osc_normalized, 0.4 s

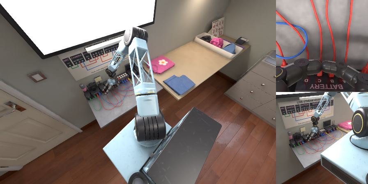R 708 -187 50, 5 6 -100, 12 99 7, 0, tips 0 -12 158, 30 127 155, 0 8 160, -30 127 155. Base. Camera -9 151 994, 41 -42 -81, -72 -69 0

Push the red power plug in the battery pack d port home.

[0.015, 0.007, -0.106, 0.000, 0.000, -0.014, 0.99, 0.000, 0.000, 0.000, 0.000, 0.000, 0.000, 0.000, 0.000, 0.000, 0.000, 0.000, 0.000, 0.000, 0.000, 0.000]
